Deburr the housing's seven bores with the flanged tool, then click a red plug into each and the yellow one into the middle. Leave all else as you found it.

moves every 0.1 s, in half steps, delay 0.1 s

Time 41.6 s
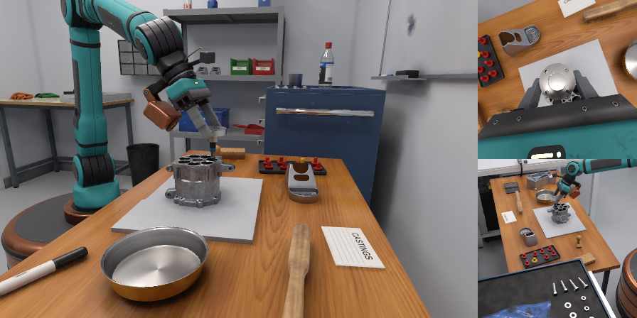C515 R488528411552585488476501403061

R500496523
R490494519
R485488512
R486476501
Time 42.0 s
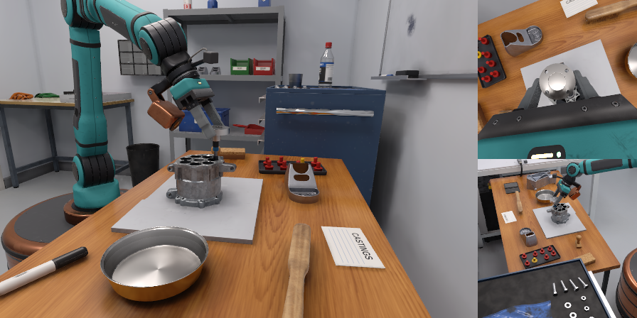C515 R489527413552585487476500403061

R490466494
R494460493
R497460497
R498466499
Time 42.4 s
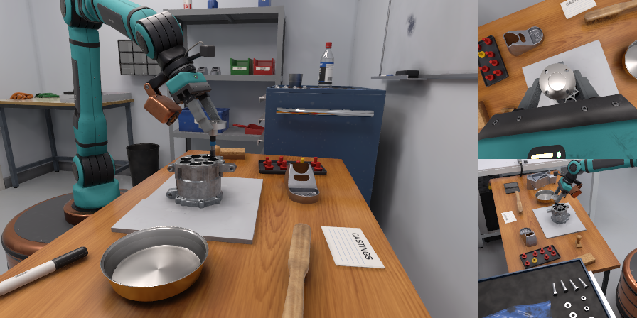C515 R487524413552584487476500403061

R498474500
R498484500
hold
hold
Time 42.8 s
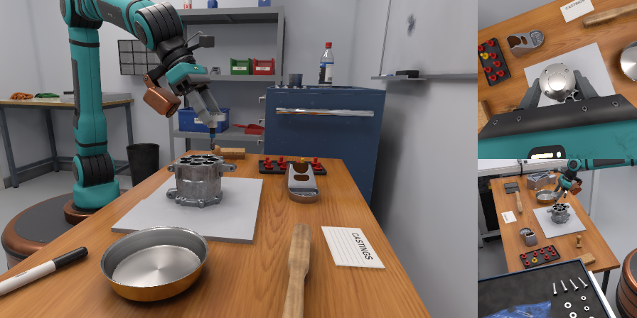C515 R487520413552585487476500403061

hold
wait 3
R502490500500498502500
R508486492501492506500
R519482479501482512500
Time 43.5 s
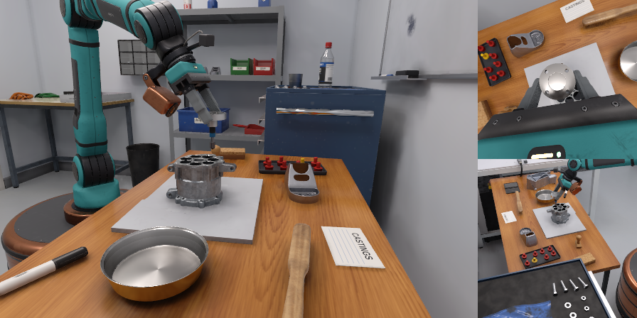C515 R487519413552585487476500403061

R532482463503472520500
R546482447502460528500
R558484433502450534500
R564488424500444538500
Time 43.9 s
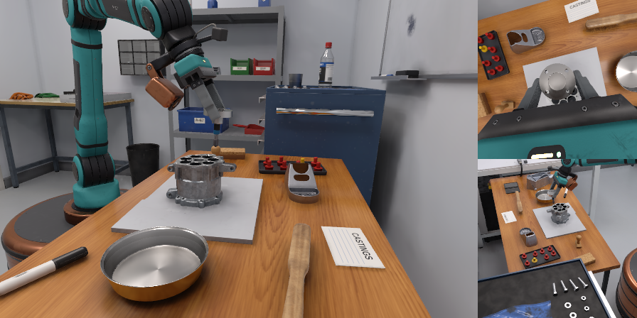C515 R492517408545589495489500401061

R567490419498440540500
R567490415492440540500
R569492412489438539500
R573498407486438536500
